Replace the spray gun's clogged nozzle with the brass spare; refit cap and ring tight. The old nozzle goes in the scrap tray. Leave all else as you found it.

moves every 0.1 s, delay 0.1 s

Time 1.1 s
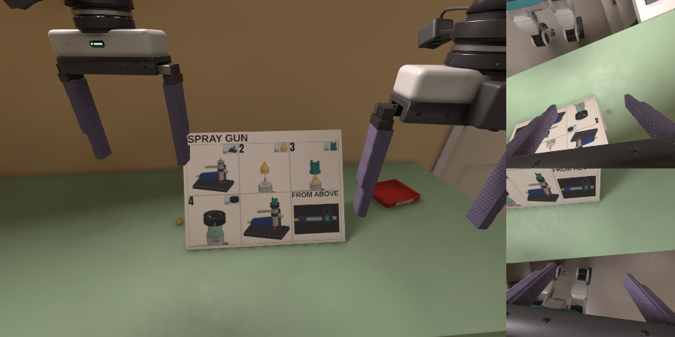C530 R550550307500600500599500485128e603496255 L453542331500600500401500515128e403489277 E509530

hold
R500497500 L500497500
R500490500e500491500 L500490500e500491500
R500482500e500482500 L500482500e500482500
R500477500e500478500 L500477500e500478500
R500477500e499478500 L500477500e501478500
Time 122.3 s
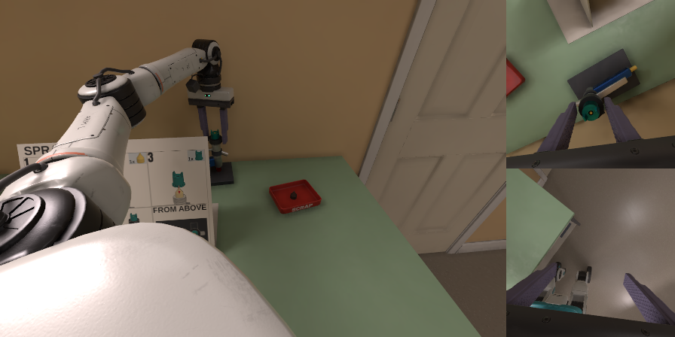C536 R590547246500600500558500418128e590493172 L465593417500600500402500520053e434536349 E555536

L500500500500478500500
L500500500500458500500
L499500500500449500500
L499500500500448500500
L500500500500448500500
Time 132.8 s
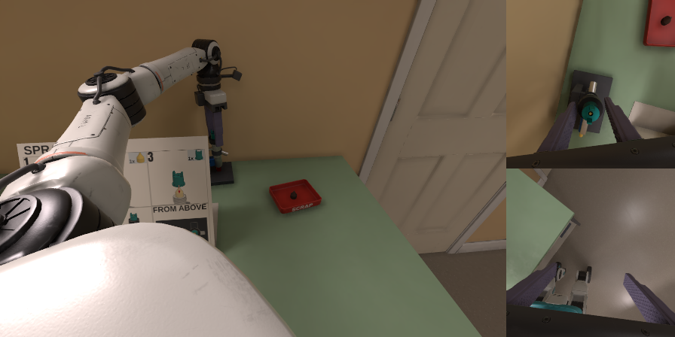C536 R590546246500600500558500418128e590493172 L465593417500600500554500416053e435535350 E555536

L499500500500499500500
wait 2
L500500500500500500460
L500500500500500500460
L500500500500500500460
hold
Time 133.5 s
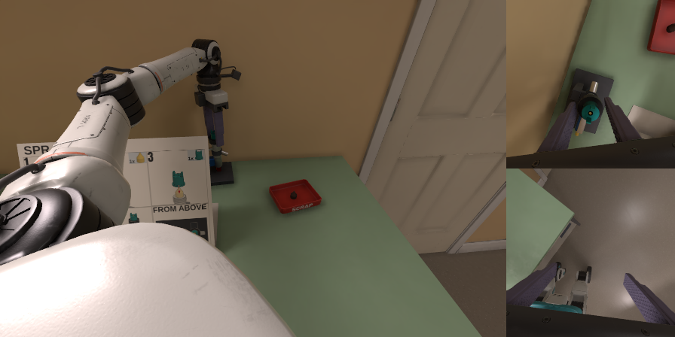C536 R590546246500600500558500418128e590493172 L465593417500600500558500418053e434535349 E555536

L500500500500500500460
L501500500500500500490
L501500500500503500490
L500500500500521500490
L500500500500540500500
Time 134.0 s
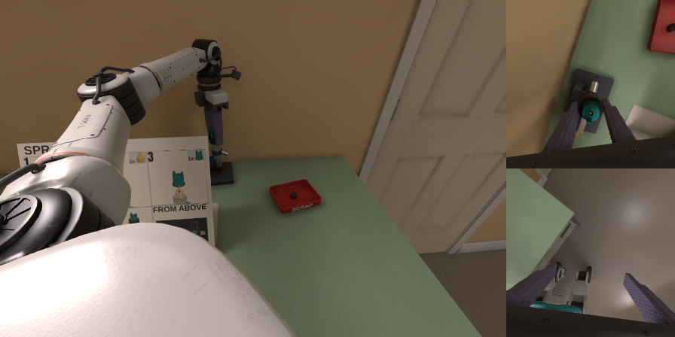C536 R590546246500600500558500418128e590493172 L465593417500600500556500417043e434535349 E555536

L500500500500548500500
L501500500500549500500
L501500500500550500500
L501501500500550500500
L500501500500550500500
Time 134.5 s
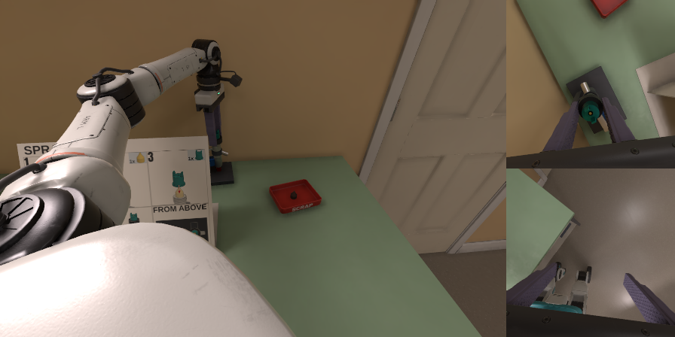C536 R590546246500600500558500418128e590493172 L465593417500600500474500404043e434536349 E555536

L500501500499550500500
L500501500500549500500
L501501500500548500500
L501500500500543500500e500496499
L501500500500536500500
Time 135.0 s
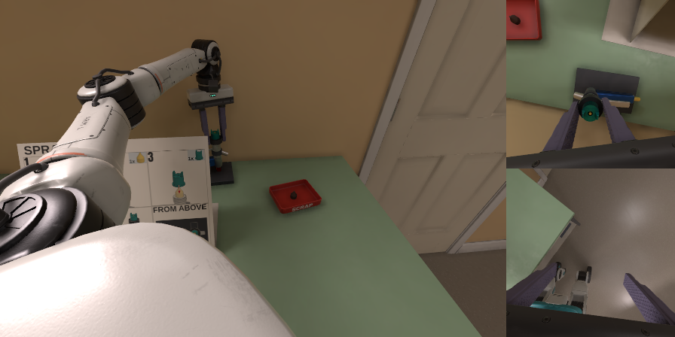C536 R590546246500600500558500418128e590493172 L465593417500600500407500464043e434536349 E555536

L501500500500533500500
L501500500500532500500
L501500501500521500500
hold
hold
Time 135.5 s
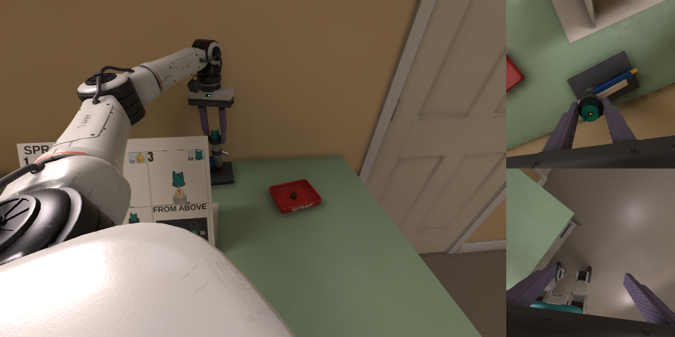C536 R590546246500600500558500418128e590493172 L465593417500600500401500517044e434535349 E555536

L501500500500502500531
hold
hold
hold
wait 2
L499499500
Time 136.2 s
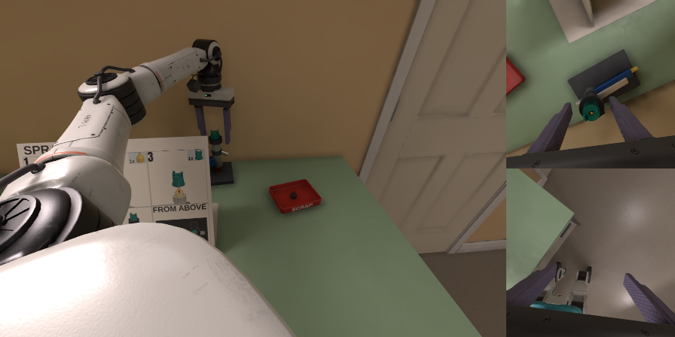C536 R590546246500600500558500418128e590493172 L465593417500600500402500519075e435535350 E555536

L499492500
L499482500
L500472499
L502466499
L508466498
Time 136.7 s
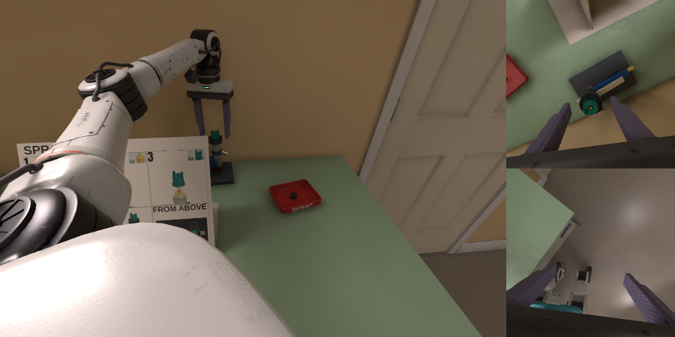C536 R590546246500600500558500418128e590493172 L465583417500600500402500520075e437532350 E555536

L518469496
L529473493
L537476492
L538479492
L535482492
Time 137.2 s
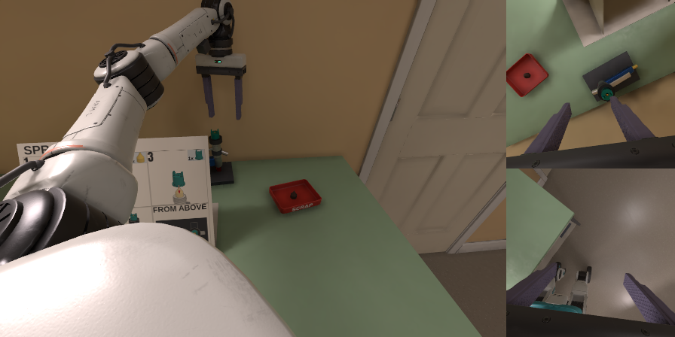C536 R590546246500600500558500418128e590493172 L477569415500600500402500520075e446526351 E555536

L526486494
L517491496
L508496498
hold
hold
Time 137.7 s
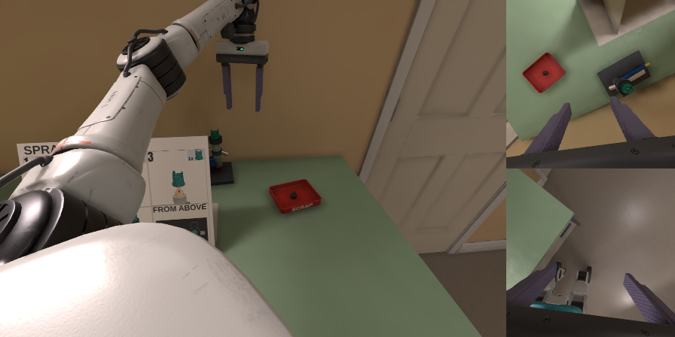C536 R590546246500600500558500418128e590493172 L489562412500600500402500520075e455522351 E555536

hold
hold
hold
hold
hold
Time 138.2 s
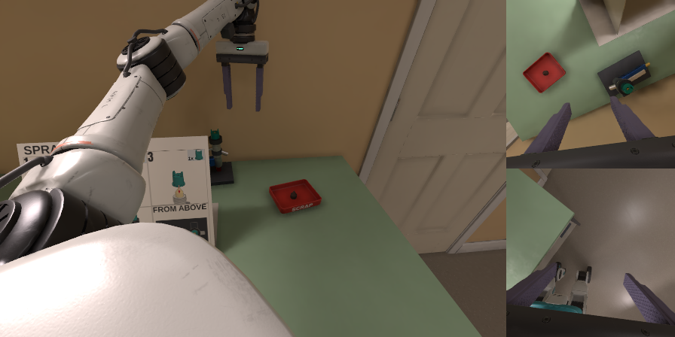C536 R590546246500600500558500418128e590493172 L489562412500600500402500520075e455522351 E555536

hold
hold
hold
hold
hold
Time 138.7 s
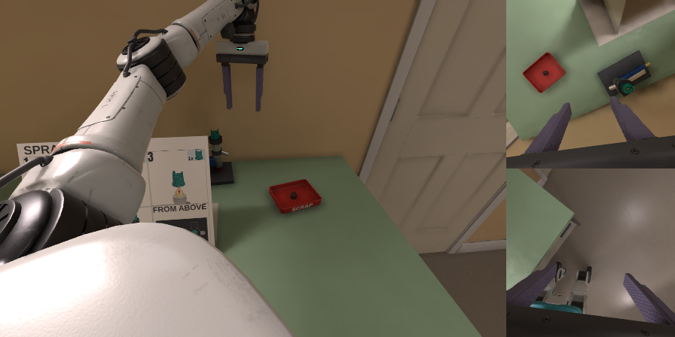C536 R590546246500600500558500418128e590493172 L489562412500600500402500520075e455522351 E555536

done
